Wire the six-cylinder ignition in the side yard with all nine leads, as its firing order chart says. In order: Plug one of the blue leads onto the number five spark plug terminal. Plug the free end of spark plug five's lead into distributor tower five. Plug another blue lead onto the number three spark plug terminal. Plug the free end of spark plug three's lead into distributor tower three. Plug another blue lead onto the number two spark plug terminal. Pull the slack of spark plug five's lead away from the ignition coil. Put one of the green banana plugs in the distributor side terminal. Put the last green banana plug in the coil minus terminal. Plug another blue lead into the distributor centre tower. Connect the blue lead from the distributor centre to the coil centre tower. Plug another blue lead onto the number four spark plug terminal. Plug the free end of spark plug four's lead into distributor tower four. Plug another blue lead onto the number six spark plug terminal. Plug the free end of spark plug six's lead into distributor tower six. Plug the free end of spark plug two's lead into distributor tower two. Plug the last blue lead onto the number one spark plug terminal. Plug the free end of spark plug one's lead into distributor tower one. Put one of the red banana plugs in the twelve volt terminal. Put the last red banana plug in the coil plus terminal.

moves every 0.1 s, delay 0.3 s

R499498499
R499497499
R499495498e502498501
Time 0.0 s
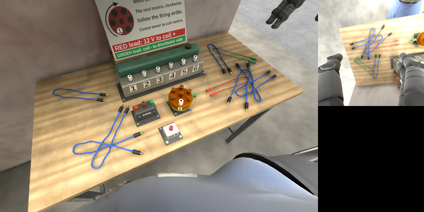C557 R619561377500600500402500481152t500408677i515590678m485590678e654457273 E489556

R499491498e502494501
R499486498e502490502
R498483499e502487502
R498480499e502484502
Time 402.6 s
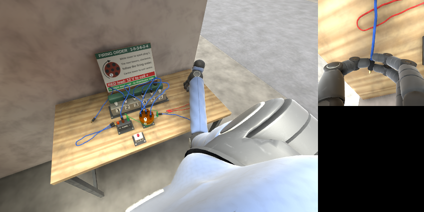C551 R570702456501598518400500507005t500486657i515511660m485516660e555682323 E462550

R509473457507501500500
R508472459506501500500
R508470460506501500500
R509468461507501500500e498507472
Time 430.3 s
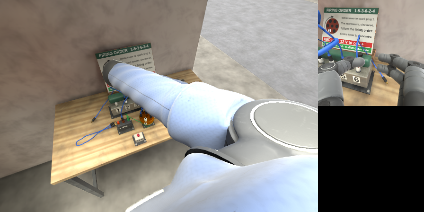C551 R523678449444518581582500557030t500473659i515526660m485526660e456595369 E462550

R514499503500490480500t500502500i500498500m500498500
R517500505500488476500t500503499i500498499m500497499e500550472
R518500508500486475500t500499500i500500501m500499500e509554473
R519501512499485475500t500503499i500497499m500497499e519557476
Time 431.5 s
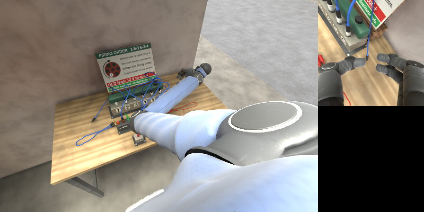C551 R540684469455580539527470592025t500475659i515523660m485523660e485656344 E462550

R489530517484511488500
R486534510484513488500
R485536505486513488500
R485536501487513489500
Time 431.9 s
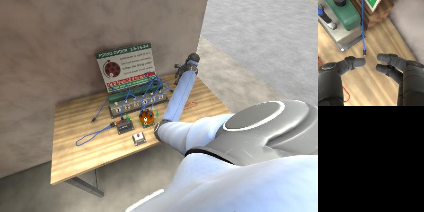C551 R535696478477595521536488593025t500475659i515523660m485523660e516670341 E462550

R486534499488512490500
R488527497491510492500
R492518497494507494500
R496509497
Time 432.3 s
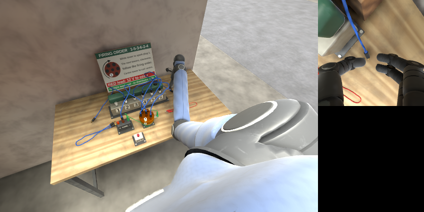C551 R529713479496600503551499586025t500475659i515523660m485523660e534670346 E462550

R500501498500501500500
hold
R500497499
hold
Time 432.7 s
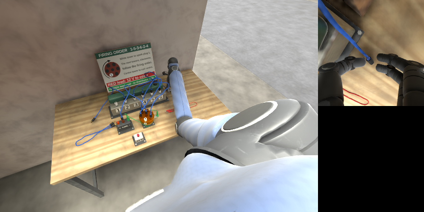C551 R528717478500600500555500583025t500475659i515523660m485523660e536668348 E462550

hold
R500498500
hold
hold
hold
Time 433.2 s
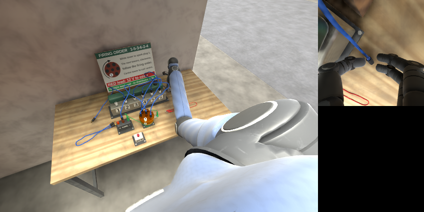C551 R527717478500600500556500583025t500475659i515523660m485523660e536668348 E462550

R500498498501496505500
R500498498502492512500
R500498497504488518500
R500499496506484522500
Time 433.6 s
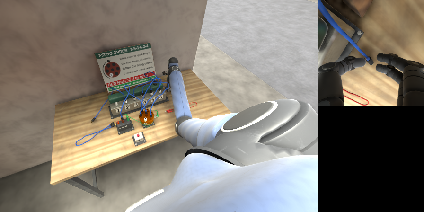C551 R528717478494600501552502585025t500475659i515523660m485523660e534668347 E462550

R499501496507483523500
R499502497509484523500
R500505497510485521500
R500507497509488518500
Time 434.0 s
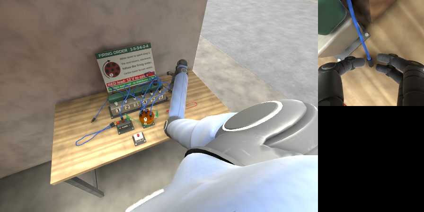C551 R527717478465594504532508595025t500475659i515523660m485523660e516665348 E462550

R500505497506493511500
R500503498502497504500
hold
hold
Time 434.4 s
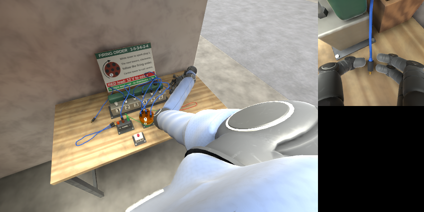C551 R526721477440579507512500599025t500475659i515523660m485523660e506657355 E462550

hold
R500498499501500500500
hold
hold
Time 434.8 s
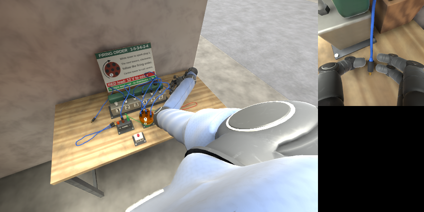C551 R526721477440580507512501599025t500475659i515523660m485523660e507657356 E462550

R500499498t500504500i500496500m500496500
R501501497500499499500t500505500i500495500m500495500
Ri500495500m500495500
Rt500504500i500495500m500495500
Ri500495500m500495500
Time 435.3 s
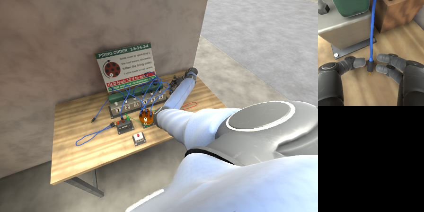C551 R526721477440579507512500599023t500477659i515522660m485522660e507657355 E462550

Rt500503500i500495500m500495500
Rt500498500i500495500m500500499
Ri500495500
Ri500495500
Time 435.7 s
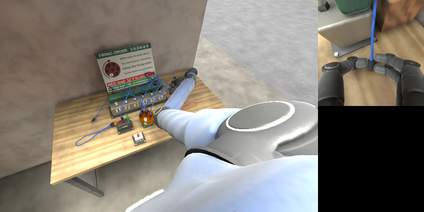C551 R527722476440580506511500599012t500481659i515515660m485516661e507657355 E462550

Ri500495500
Ri500494500
Rt500504499i500498499m500499500
Rt500507497i500497497m500497499
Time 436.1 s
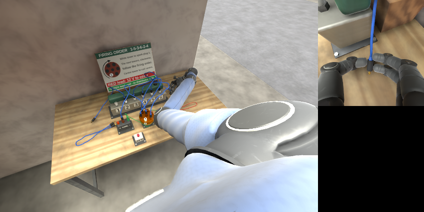C551 R527722477440580507511500599013t500479659i515511661m485517660e507657355 E462550

R500497499i500497497m500496499
R500494499t500506497
R500490499t500506497i500495497
R499486499t500507497i500494497m500496498
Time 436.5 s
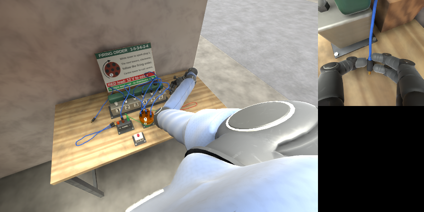C551 R527722477440580506511500599010t500481658i515510660m485516659e507657355 E462550

R499484498m500495498
R500486498t500507497
R500489499
R500493499i500493497
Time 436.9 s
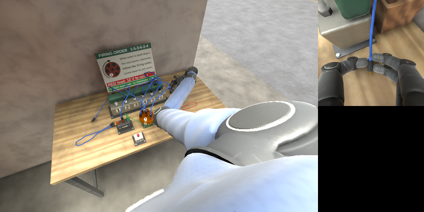C551 R527717477440580507511500599009t500482658i515510660m485516659e505656356 E462550

hold
R500498498
hold
hold
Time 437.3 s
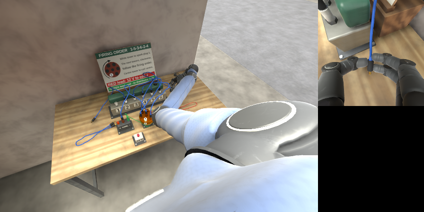C551 R527714477440580507511500599008t500482658i515510660m485516659e505655356 E462550

hold
R506493498501504493500t500511495i500491495m500492497
R513489498503507486500t500513493i500489494m500490496
R517485498506509482500t500514492i500488493m500489495
R520482498509511479500t500516491i500486492m500487494
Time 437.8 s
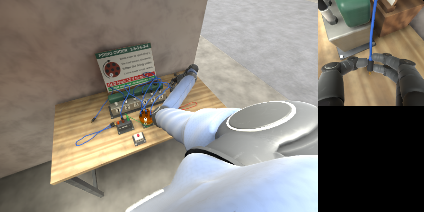C551 R528713476444582508513499599008t500482658i515510660m485515659e505657354 E462550

R520483498510511480500t500517490i500485491m500486493
R520485498511510482500t500518489i500485491
R520485499512509483500i500485491
R519486498513508484500
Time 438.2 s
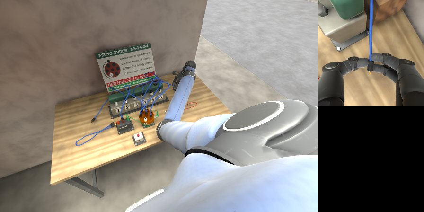C551 R538706477477594527527480594006t500483658i515509660m485515660e515672338 E462550

R519485498514506485500
R520485499515506485500
R521484499517504485500e590498481
R522483498519501486500e587490483
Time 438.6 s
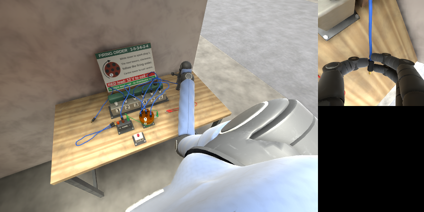C551 R545701477501590543529458586005t500484658i515508660m485515660e544682323 E462550

R521482498521498486500e577487483
R521482498524492487500e563489474
R518483498525486488500e551493463
R513484498525480490500e542496457
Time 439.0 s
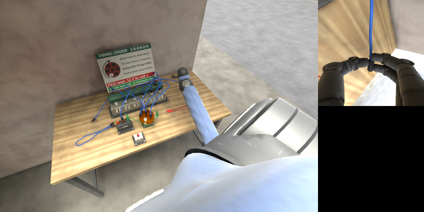C551 R555693477522569569516428567005t500484658i515507660m485515660e583679316 E462550

R507488499523476493500e539494459
R502493499522474495500e541487467
R498495498521473496500
R496497496521473496500
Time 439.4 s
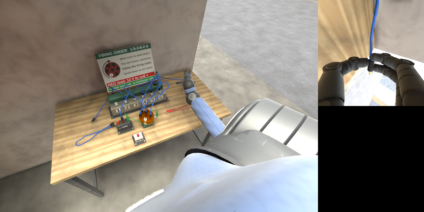C551 R559687478509542590491410543005t500484658i515507660m485515660e604675299 E462550

R494497493521474497500
R492500487519473500500
R490502481514470503500
R489504476504469507500
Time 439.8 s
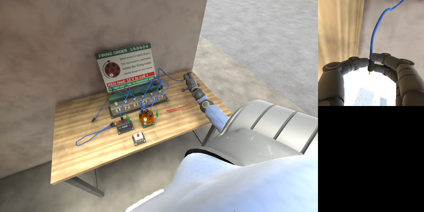C551 R555686477474513596475403506005t500484658i515507660m485515660e620667292 E462550

R489505473493469510500
R489506472485470511500
R490506473479472511500
R489505475476473511500
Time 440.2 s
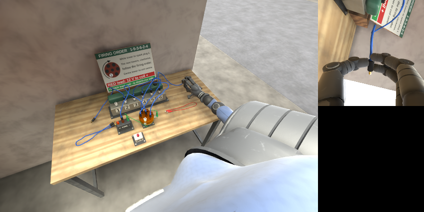C551 R548688466435502576486401490004t500484658i515507659m485515660e634655296 E462550

R488503476475474511500
R486502477474475510500
R486500477473476509500
R486497480474479507500
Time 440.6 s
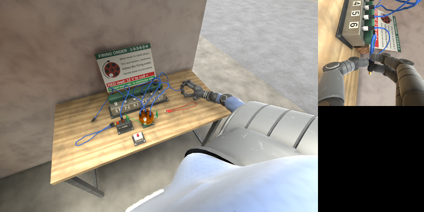C551 R542692453410508542502402522004t500484658i515507659m485515660e641642311 E462550

R486495483475481505500
R487494485476483503500e486472553
R487492488478485501500e489467551
R487492488479486500500e488466548
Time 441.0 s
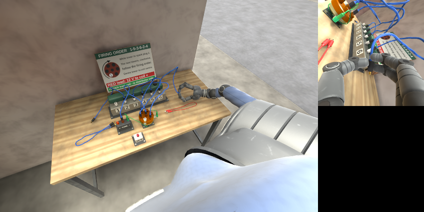C551 R535693443401507509500418558004t500484658i515507659m485515660e638632330 E462550

R489492489481488498500e487469542
R490492491483490497500e486474536
R490492492484491497500e485478533
R490492491485491497500e483480532
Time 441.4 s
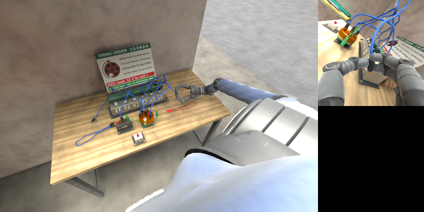C551 R530691437401505487486441580004t500484658i515506659m485515660e635620347 E462550

R489493491486491497500t500515491i500488493e481481530
R489494491487492497500t500516490e482483528
R489494490487492497500t500515492i500489494m500487494e481486526
R489493491487492497500t500516490i500488493m500485493e480486525
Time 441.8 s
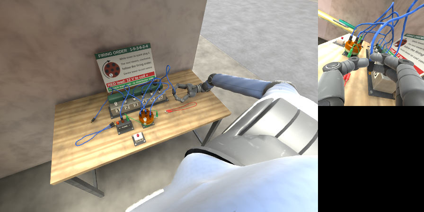C551 R526689434404505473473462589004t500484658i515506659m485515660e630611359 E462550

R487493490486492497500t500513493i500490495m500488495e478488524
R479494484484491496500i500491495e476492523
R470495479483490496500t500514492i500489494m500487494e475496521
R463497476489493497500t500516491i500488493m500485493
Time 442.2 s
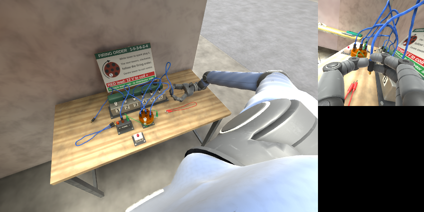C551 R522687431408502461461483591004t500484658i515506659m485516660e623605368 E462550

R458499475t500518489i500486492m500484492
R457501473
R457501473
R459500475
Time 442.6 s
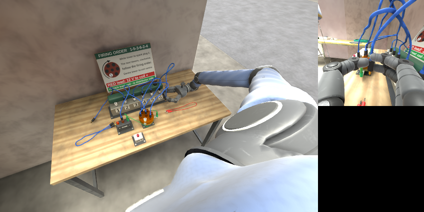C551 R504687420412498452452500588004t500485658i515506659m485516660e618607371 E462550

R461501477
R469500482
R477500486t500517490i500488493
R485499490t500515491i500489494m500486493
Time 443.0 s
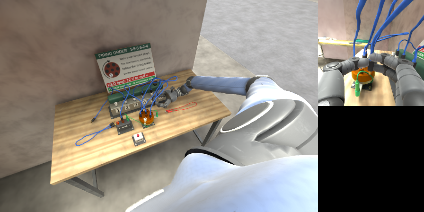C551 R488688411412498452452500588003t500485658i515505659m485516660e616617367 E462550

R489499491t500513493i500491495m500488494
R492499494
R493499495
hold
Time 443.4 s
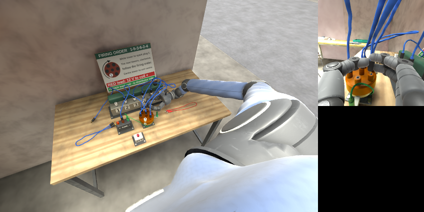C551 R480688406412498452452500588004t500484659i515505659m485516661e615621365 E462550

hold
R500498498
hold
hold
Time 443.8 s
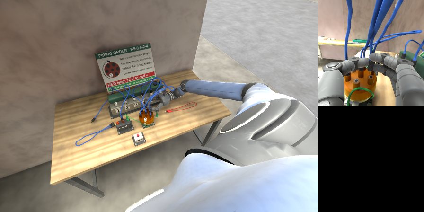C551 R478688406412498452452500588004t500484659i515505659m485516661e615622365 E462550

hold
Rt500515491m500487493
R500499497t500514492m500487494
hold
hold
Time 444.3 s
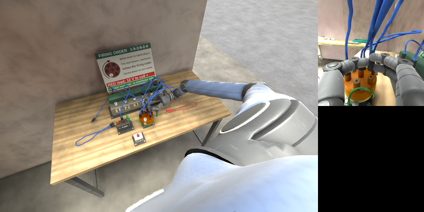C551 R478688406412498452452500588004t500484659i515505659m485516661e615622365 E462550

hold
R498500499
R497502499
R498503499
R499503499
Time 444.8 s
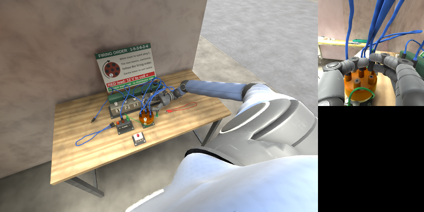C551 R478689406412498452452500588004t500484659i515505659m485516661e614622365 E462550

R500503498
R500503498
R499502498
R498501497t500515491
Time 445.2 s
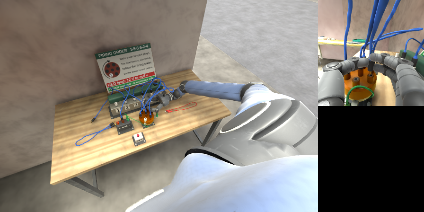C551 R478691406412498452452500588004t500484659i515505659m485516661e613623365 E462550

R498502497t500516489i500489493m500485492
R498502497t500518488i500487492m500484491
R499503497500500500500t500519488m500483491
R500504497
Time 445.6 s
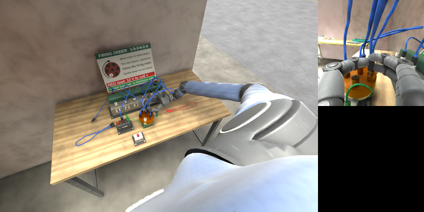C551 R478692406412498452452499588004t500484659i515505659m485516661e612623366 E462550

hold
hold
R500505497
R500508497t500519487i500486491
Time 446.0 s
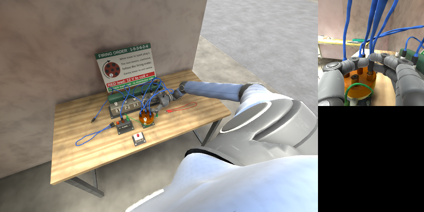C551 R477692406412498452452499588004t500484659i515505659m485516660e612624366 E462550

R499507497
R499509496m500482491
R500510497
R502511498
